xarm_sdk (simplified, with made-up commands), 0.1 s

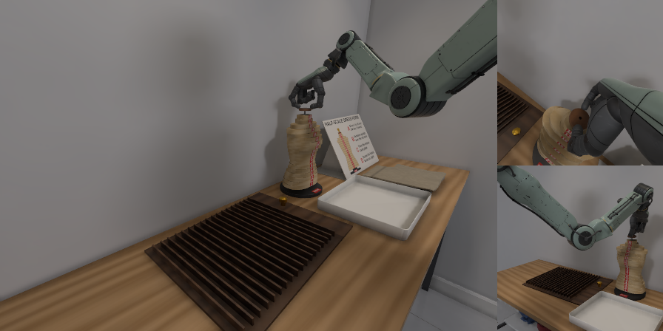R 650 -315 337, 0 21 -98, 100 0 0, 23, tips 22 27 129, 22 85 130, 8 53 78, -13 50 69. Camera 285 552 416, 57 -76 -31, -81 -59 -2
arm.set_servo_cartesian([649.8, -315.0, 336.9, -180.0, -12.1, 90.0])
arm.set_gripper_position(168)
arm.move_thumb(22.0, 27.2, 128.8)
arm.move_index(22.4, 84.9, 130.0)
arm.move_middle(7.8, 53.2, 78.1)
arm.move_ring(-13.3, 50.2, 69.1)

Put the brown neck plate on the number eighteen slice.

arm.set_servo_cartesian([649.8, -316.1, 335.8, -180.0, -12.1, 90.0])
arm.set_gripper_position(56)
arm.move_thumb(22.0, 30.1, 127.8)
arm.move_index(22.4, 81.2, 128.9)
arm.move_middle(7.8, 52.9, 78.5)
arm.move_ring(-13.3, 49.8, 69.9)
